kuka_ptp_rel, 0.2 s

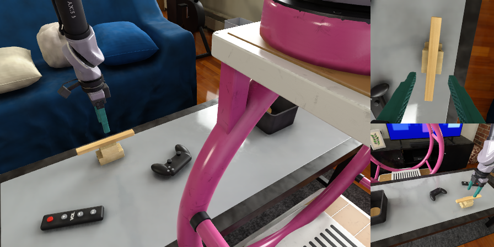R joints 64 86 -12 78 31 23 -105, 405 -658 155, 0 -1 -100, 0 -100 1, 55. Camera 495 37 662, -39 -68 -62, -86 51 -1

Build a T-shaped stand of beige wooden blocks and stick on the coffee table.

PTP_REL {A1 3.05, A2 -5.08, A3 0.98, A4 5.91, A5 -1.10, A6 -1.43, A7 -2.34}
